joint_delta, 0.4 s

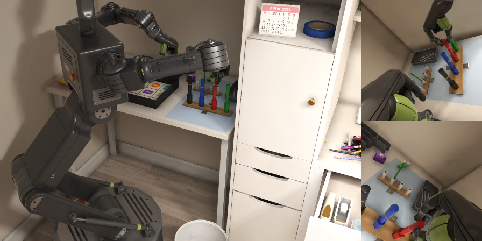R joints 109 35 -119 103 -104 39 -137, 526 -82 141, -1 0 -100, 83 56 0, 11, tips 15 34 124, 24 60 125, 6 60 125, -10 40 66, -21 39 60. L joints 82 47 -74 134 59 -85 65, 403 101 194, 0 -1 -100, -94 34 0, 8, tips 15 -30 125, 16 -63 126, 6 -43 74, -10 -40 66, -22 -39 59. Torso joints 351. Base. Camera -402 -1419 1006, 41 73 -55, 87 -49 0

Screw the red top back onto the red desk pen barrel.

R499443514539352698914489t502519494i498490497m499491496r500500495l501501495 L500500500500500500500499i500500500m500500499r500500500l500500500 B500500500
